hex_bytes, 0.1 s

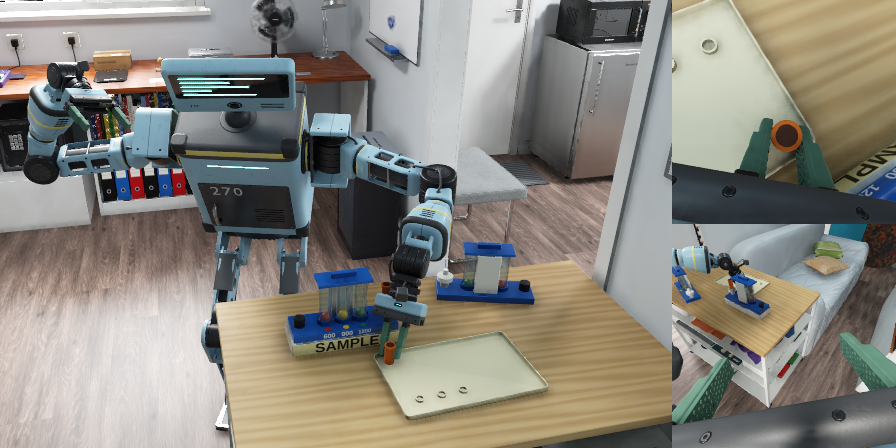R -569 552 1614, 64 42 -64, -59 -25 -76, 110. L 129 940 1214, -23 84 -49, -90 0 43, 24. Base. Camera 975, 0 46 89, 100 -1 0

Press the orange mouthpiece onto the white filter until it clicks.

80080080080080080000085580177E800800800E31800800800
